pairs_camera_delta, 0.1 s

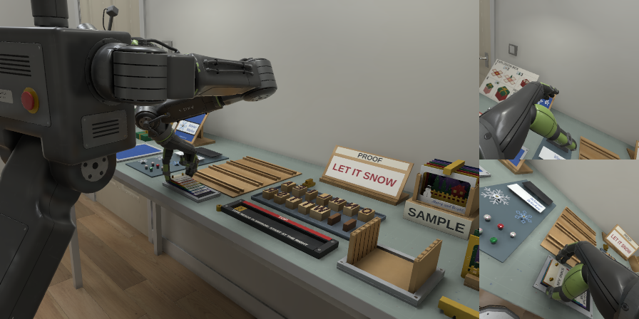R -179 45 1107, -3 95 31, 71 -20 67, 60, tips 15 9 125, 24 83 126, 6 83 125, -10 42 57, -21 41 52. L -264 -330 1220, 84 49 24, -7 53 -84, 96, tips 15 12 123, 21 -106 124, 4 -106 125, -13 -107 122, -28 -104 102. Base. Camera 1229, 4 -95 -30

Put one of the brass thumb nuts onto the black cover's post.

R: position x=+0 y=-5 z=-2 grip=+1 thumb thumb_x=+0 thumb_y=+1 thumb_z=+0 index index_x=+0 index_y=+1 index_z=+0 middle middle_x=+0 middle_y=+1 middle_z=+0 ring ring_x=+0 ring_y=-3 ring_z=+4 little little_x=+0 little_y=-1 little_z=+4 | L: position x=+0 y=+0 z=+0 rotation rx=+0.0 ry=+0.0 rz=+0.1
